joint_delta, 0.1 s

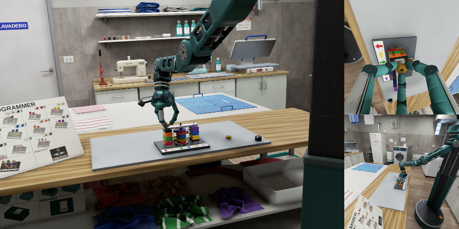R joints 33 49 35 16 -102 44, 531 -292 132, 7 -28 -96, 24 -93 29, 22, tips 0 -20 152, 16 9 152, -16 9 152. Torso joints 835. Base. Camera -143 789 473, 50 -83 -23, -86 -50 -5

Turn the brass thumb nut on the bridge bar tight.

R502496508562588759485t500505498i494496497m507495496 B500500500
